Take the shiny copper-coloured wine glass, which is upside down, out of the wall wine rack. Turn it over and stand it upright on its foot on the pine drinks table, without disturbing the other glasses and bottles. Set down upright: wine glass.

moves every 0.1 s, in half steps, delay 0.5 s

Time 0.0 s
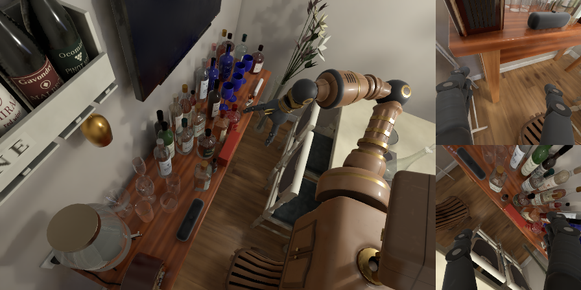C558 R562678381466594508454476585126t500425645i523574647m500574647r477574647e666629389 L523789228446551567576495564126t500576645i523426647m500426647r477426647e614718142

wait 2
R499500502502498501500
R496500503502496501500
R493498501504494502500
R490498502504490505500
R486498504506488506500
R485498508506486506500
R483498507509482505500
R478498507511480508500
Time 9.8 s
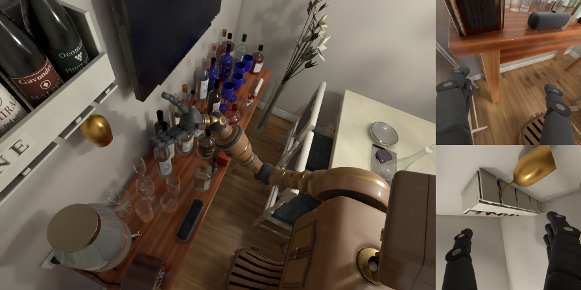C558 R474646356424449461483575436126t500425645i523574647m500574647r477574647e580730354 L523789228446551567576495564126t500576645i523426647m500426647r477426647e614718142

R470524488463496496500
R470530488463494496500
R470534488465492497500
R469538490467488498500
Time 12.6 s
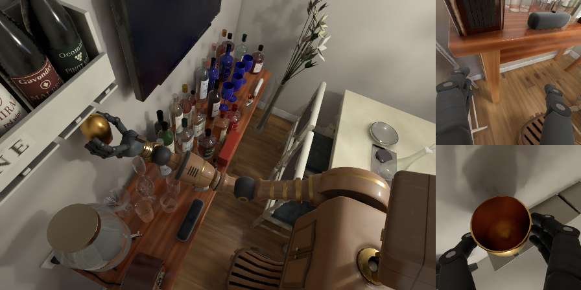C558 R428654348426433495507500400082t500444645i523544646m500544646r477544646e552710329 L523789228446551567576495564126t500576645i523426647m500426647r477426647e614718142

Rt500511500i500495499m500493499r500490499
Rt500513499i500494499m500492499r500490499
Rt500515499i500493500m500490499r500488499
Rt500516499
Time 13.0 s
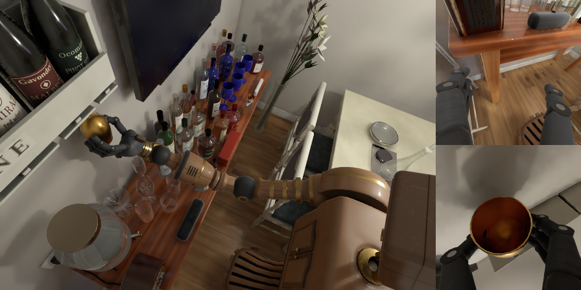C558 R428654348426433495507501400068t500451645i523536647m500537647r477540647e552710329 L523789228446551567576495564126t500576645i523426647m500426647r477426647e614718142

Rr500488499
Ri500494499
R503498499
R511498497
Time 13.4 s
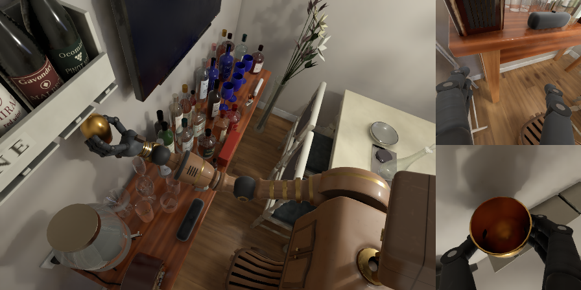C558 R428654348426433495507500400066t500451645i523533646m500536646r477538646e552710329 L523789228446551567576495564126t500576645i523426647m500426647r477426647e614718142

R523496492
R535496485
R544496481
R551498477500496500500
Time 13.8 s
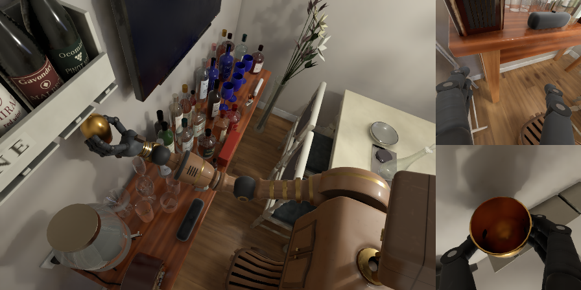C558 R428654348426433495507501400066t500451645i523533646m500535646r477538647e552710329 L523789228446551567576495564126t500576645i523426647m500426647r477426647e614718142

R553496476499490502500
R555496477499486502500
R557498478502484501500
R554498479508484502500
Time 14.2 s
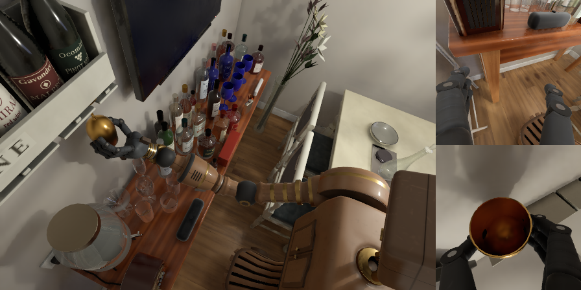C558 R433654345426433495507500400066t500451645i523532646m500535646r477537647e555715326 L523789228446551567576495564126t500576645i523426647m500426647r477426647e614718142

R552498480514486503500
R540504480528498506500
R526510480541508508500
R519514481552512509500
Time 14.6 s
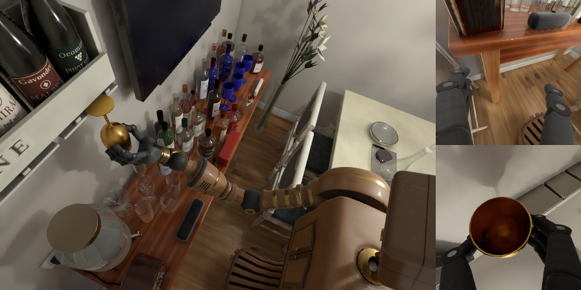C558 R445654340426433490514500401066t500451645i523532646m500535646r477537647e562725321 L523789228446551567576495564126t500576645i523426647m500426647r477426647e614718142

R517518482558514510500 L500500500
R518520480559514513500 L504498497
R519522481558514515500 L505498498
R515528485559512513500 L501500503
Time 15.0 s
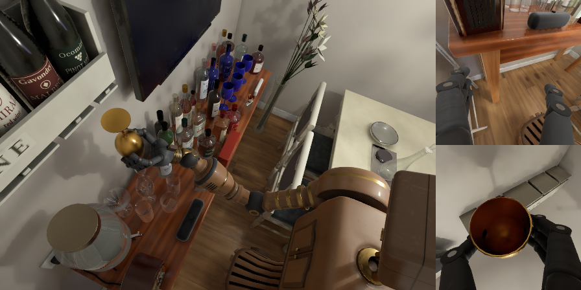C558 R455655336429435475519517403066t500451645i523532646m500535646r477537647e568731322 L523789228446551567576495564126t500576645i523426647m500426647r477426647e614718142

R512534486560510514500
R512534486560508516500
R517534482559506518500
R519534476560502519500
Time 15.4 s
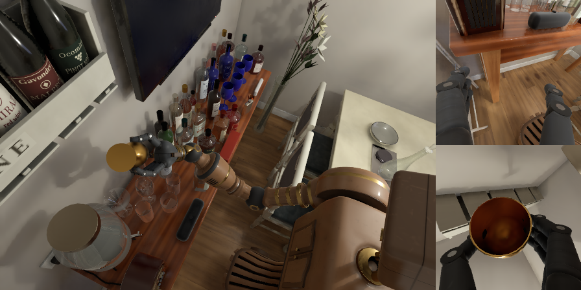C558 R458660330430444455506558418066t500451645i523532646m500535646r477537647e570732327 L524789227446551567576495565126t500576645i523426647m500426647r477426647e614718142

R516538474560500519500
R510542478557500521500 L498500499
R508546481556498523500
R512546482558494524500
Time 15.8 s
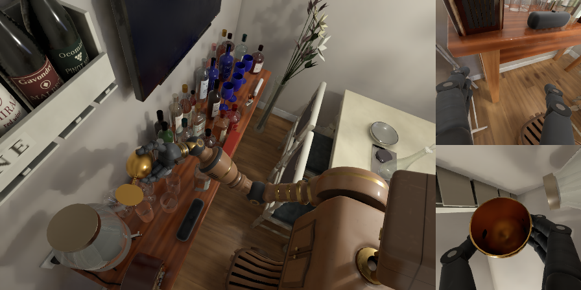C558 R461668327432461439492588453066t500451645i523532646m500535646r477538647e571732333 L523790228447551568577495564126t500576645i523426647m500426647r477426647e614719142

R517546482557494526500
R518548483554494526500
R517550484553492528500
R517552484555490529500
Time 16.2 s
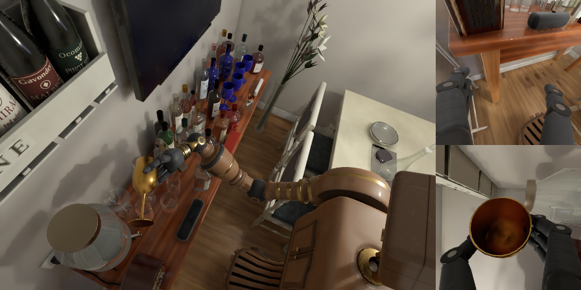C558 R465678321436481426476597496066t500451645i523532646m500535646r477538647e571731335 L523790228446551567576495564126t500576645i523426647m500426647r477426647e614718142

R517552484555490529500
R516548483553488528500
R517546482555486525500 L503498499
R514544482555482520500
